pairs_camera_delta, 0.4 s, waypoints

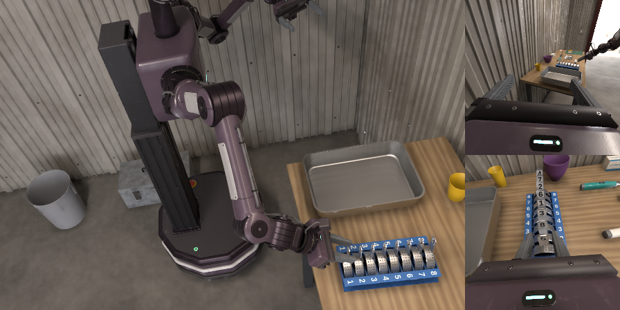R 293 242 1106, 87 28 40, 5 75 -66, 36. L 250 -459 1485, 50 66 -57, -85 50 -16, 110. Camera 1140, -14 -65 -75

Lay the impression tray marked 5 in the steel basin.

R: position x=+4 y=+1 z=+2 rotation rx=-0.1 ry=+0.1 rz=+0.0 grip=-36 | L: position x=+0 y=+0 z=+0 rotation rx=-0.1 ry=+0.1 rz=+0.0
